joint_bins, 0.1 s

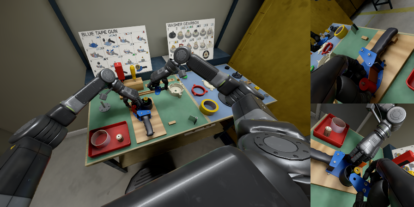R joints 55 51 -45 100 92 -78 -34, 463 -209 156, 0 1 -100, 32 95 1, 18, tips 17 23 106, 17 69 108, 6 45 64, -10 42 58, -22 41 52. L joints 69 7 -71 60 100 -80 -71, 471 -57 69, -2 -1 -100, 46 89 -2, 38, tips 15 -20 124, 23 -74 126, 7 -73 125, -10 -40 66, -21 -39 59. Torso joints 351. Base. Head -22 51. Camera 68 -31 577, 58 -24 -78, -38 -93 0

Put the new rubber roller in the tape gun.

128 128 128 128 128 128 128 40 128 128 128 128 128 128 128 128 128 128 128 128 128 128 128 131 129 130 131 129 125 132 101 128 128 128 128 128 128 128 128 128 128 128 128 128 128 128 128 128 128 128 128 128
